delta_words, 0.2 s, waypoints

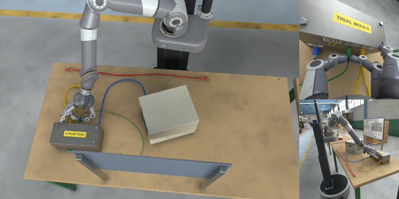R -438 1463 527, -30 72 -62, -94 -34 6, 4, tips 0 -16 159, 30 94 176, 0 11 161, -30 94 176. Base. Camera 2408, -3 91 40, 100 3 0

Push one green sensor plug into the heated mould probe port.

R up 1 near 1 tipaway 0 close 2t500499500i500499500r500500500 B500500500
